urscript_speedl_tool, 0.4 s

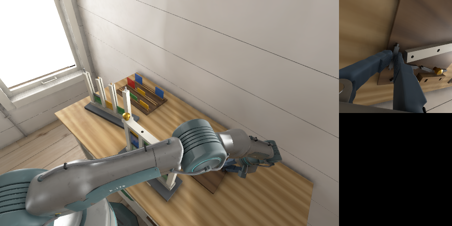R 360 738 358, -27 94 21, -74 -34 59, 10. Base. Camera 1500, 8 73 68, 99 -11 0

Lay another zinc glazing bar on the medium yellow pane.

speedl(in_tool([0.034, 0.157, -0.079, 0.00, 0.11, -0.29]), a=5)
rq_move(234)
set_base([0.000, 0.000, 0.000])
